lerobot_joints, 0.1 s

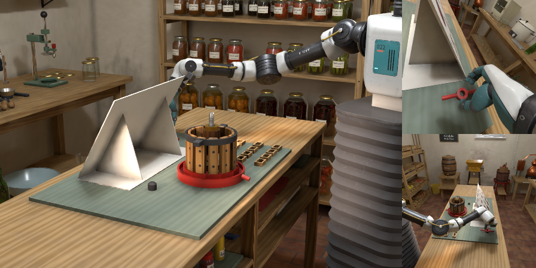R joints 25 59 59 70 -62 -10, 467 -655 75, 6 20 -98, 96 -27 1, 48, tips 15 15 124, 24 78 125, 7 78 125, -10 40 66, -21 39 60. Torso joints 377. Base. Camera 1658 939 639, -62 -73 -29, -76 65 0
{"j1.pos": 25.5, "j2.pos": 59.3, "j3.pos": 59.4, "j4.pos": 70.1, "j5.pos": -61.8, "j6.pos": -10.2, "grip.pos": 50, "thumb_x.pos": 14.9, "thumb_y.pos": 15.3, "thumb_z.pos": 124.2, "index_x.pos": 23.6, "index_y.pos": 77.9, "index_z.pos": 125.2, "middle_x.pos": 6.5, "middle_y.pos": 78.5, "middle_z.pos": 125.2, "ring_x.pos": -9.8, "ring_y.pos": 40.2, "ring_z.pos": 66.2, "little_x.pos": -21.2, "little_y.pos": 38.8, "little_z.pos": 59.7, "t1.pos": 377.1, "forward.pos": 0.0, "left.pos": 0.0, "turn_left.pos": 0.0}

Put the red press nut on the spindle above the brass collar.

{"j1.pos": 27.1, "j2.pos": 57.1, "j3.pos": 55.7, "j4.pos": 69.0, "j5.pos": -61.4, "j6.pos": -13.0, "grip.pos": 50, "thumb_x.pos": 15.2, "thumb_y.pos": 15.6, "thumb_z.pos": 124.2, "index_x.pos": 23.6, "index_y.pos": 78.1, "index_z.pos": 125.5, "middle_x.pos": 6.5, "middle_y.pos": 78.0, "middle_z.pos": 125.2, "ring_x.pos": -9.9, "ring_y.pos": 40.5, "ring_z.pos": 65.8, "little_x.pos": -20.6, "little_y.pos": 38.9, "little_z.pos": 59.0, "t1.pos": 377.0, "forward.pos": -0.1, "left.pos": -0.1, "turn_left.pos": 0.0}
